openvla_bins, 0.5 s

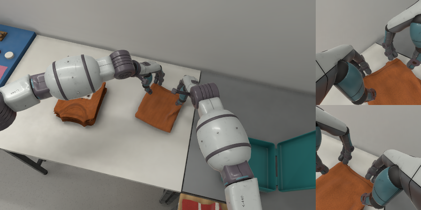R 96 -38 1050, -30 44 84, 21 -83 51, 41, tips 21 27 153, 30 89 155, 6 89 155. L -16 -85 1063, 13 59 80, -58 69 -42, 42, tips 21 -27 153, 30 -89 154, 6 -89 154. Base. Camera 986, 7 -47 -88

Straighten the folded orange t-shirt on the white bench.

109 165 111 149 135 134 85 128 128 128 128 127 128 128 127 128 111 164 111 143 137 119 86 128 127 128 128 128 128 128 128 128 128 128 128
